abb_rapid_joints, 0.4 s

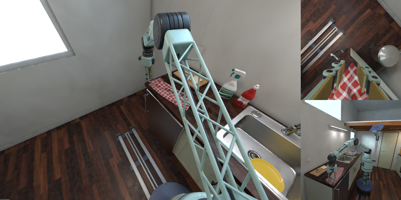R joints -32 63 57 0 59 -58, 902 547 226, 1 0 -100, 100 0 1, 38. Torso joints 220. Base. Head 19 48. Camera 54 236 907, 63 21 -75, 32 -95 0
MoveAbsJ [-32.1,63.0,57.4,-0.3,59.4,-57.9], vmax, fine, tool0;
g_MoveTo 37.9;
Set_torso [220.1];
Set_base [0.0,0.0,0.0];
Set_head [18.9,48.4];

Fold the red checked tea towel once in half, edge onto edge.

MoveAbsJ [-30.0,55.5,69.6,-0.2,54.9,-59.5], vmax, fine, tool0;
Set_base [-0.1,-0.1,0.0];
